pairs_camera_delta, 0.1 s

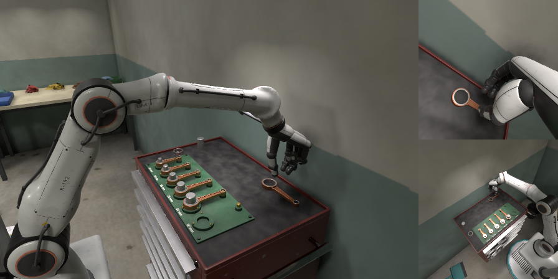R 246 103 887, -2 92 39, 87 -18 47, 28, tips 21 42 177, 33 91 178, 9 91 178, -14 57 94, -30 55 85. Base. Camera 562, -1 -91 -41

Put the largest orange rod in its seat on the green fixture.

position x=+2 y=+30 z=+17 rotation rx=+0.6 ry=+0.3 rz=-0.5 thumb thumb_x=+0 thumb_y=+0 thumb_z=+0 index index_x=+0 index_y=+0 index_z=+0 middle middle_x=+0 middle_y=+0 middle_z=+0 ring ring_x=+0 ring_y=+0 ring_z=+0 little little_x=+0 little_y=+0 little_z=+0 | base forward=+0 left=+0 turn_left=+0.0
